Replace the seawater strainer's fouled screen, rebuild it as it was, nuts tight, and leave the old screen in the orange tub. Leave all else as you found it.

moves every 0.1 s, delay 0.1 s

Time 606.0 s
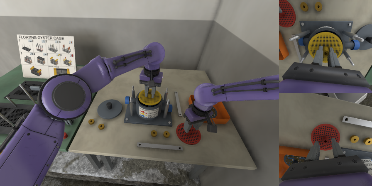C543 R556630327500600500404500473041e581520269 L509609362501600500404501527020e456549296

L499501500
L498504499
L498508499
L498512499
L499513499501499500500
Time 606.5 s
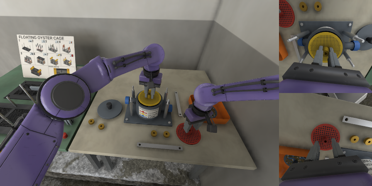C543 R556630327500600500404500473041e581520269 L509611361500600500404500526020e455549297

L500512500
L500508500
L500504500500500500500
hold
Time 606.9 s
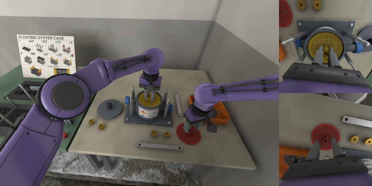C543 R556630327500600500404500473041e581520269 L508614361500600501403500526020e455549297

hold
hold
R500506500 L500508500
R500512500 L500518500
R500518500 L500527500
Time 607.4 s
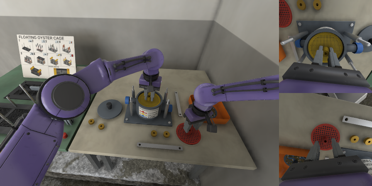C543 R556631327500600500404500473041e581520270 L508615361501600501403500526020e455550297

R500520501 L500531500
R500517500 L500526500
R500512500 L500519500
R500507499 L500511499
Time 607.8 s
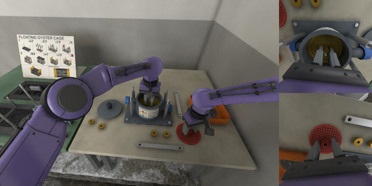C543 R556636327500600500404500473041e580522273 L509625361500600500403500526020e455553298

hold
R500501500
hold
R500500500500500500460 L500501500500500500520
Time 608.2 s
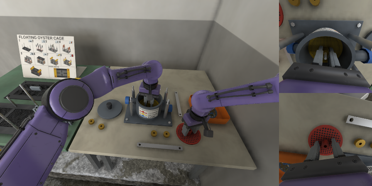C543 R556638327500600500404500473041e580523274 L509626361501600501403500526020e455553299

R500500500
hold
hold
L500499500
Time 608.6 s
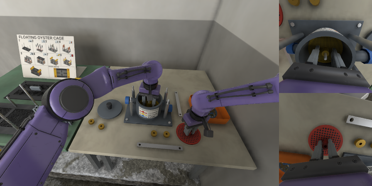C543 R556638327500600500404500473020e580523274 L509627361500600501403500526040e455553298

L500494500
R500499500 L499487500500500500510
R500494500 L499473500
R500485500 L497460500e495487496
R499470500 L489448500
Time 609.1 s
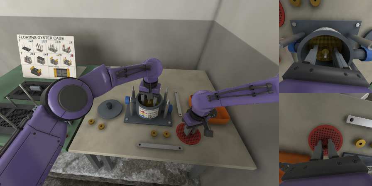C543 R556637327500600500404500473020e580522273 L508622361500600501403500526050e455550297

R498456501 L477442501
R494442504e506485472 L462446502
R490433507 L448456502
R484429511 L437473503
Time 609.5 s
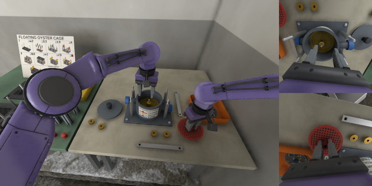C543 R555623328500600500404500473020e582517265 L501604362501600501403500526050e447542295

R478430515 L431488504e449482494
R470435521 L429503504e447490495
R462441527 L429514504499500501500e449497496
R454452533 L432526503
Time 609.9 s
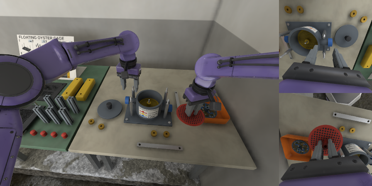C543 R548601333500600500404500473020e577514262 L479600363501600501403500526050e430537293

R447464538 L437535503
R442479541 L446545503
R439493543 L457551503
R440509542 L471548502
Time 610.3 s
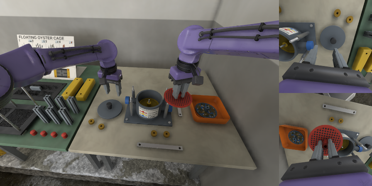C543 R532589345501600500404501473020e563517272 L460612364500600500403500526050e418540293

R443524541 L484538501e488516506
R451539535 L493523500e493511504
R460549529 L498511499500500500500e496506502
R473548519
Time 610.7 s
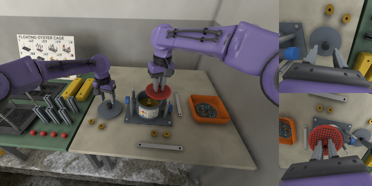C543 R514596357501600499404500473020e550529285 L454623364500600500403500526050e415544294

R485540511
R495526505
hold
hold
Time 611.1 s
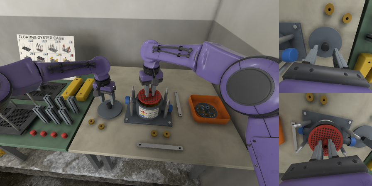C543 R509608361500600500404500473020e546534289 L454624364500600500403500526050e415544294

hold
hold
hold
R500502500
R501504500
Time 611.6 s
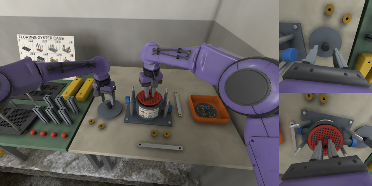C543 R509609361500600500404500473020e546534289 L454624364500600500403500526050e415544294

R501509500
R501513500
R500514500
R500512500
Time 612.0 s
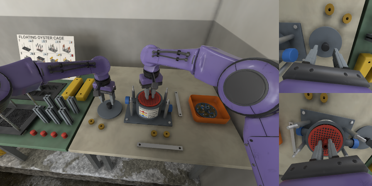C543 R509613361500600500404500473020e546535290 L454624364500600500403500526050e415544294

hold
hold
R500501499
hold
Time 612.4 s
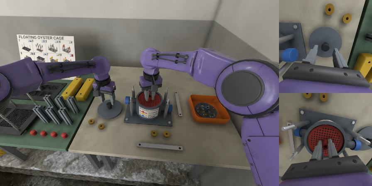C543 R509615361500600500404500473020e546536290 L454624364500600500403500526050e415544294

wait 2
R500504500 L500507500
R500508500 L500515500
R500512500 L500523499
R500514500 L501527499
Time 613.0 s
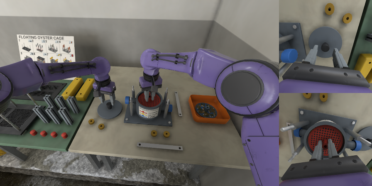C543 R509616361500600500404500473020e546536291 L454626364500600500403500526050e415545295

R500512500 L501523499
R500509500 L500517500
L500509500
hold
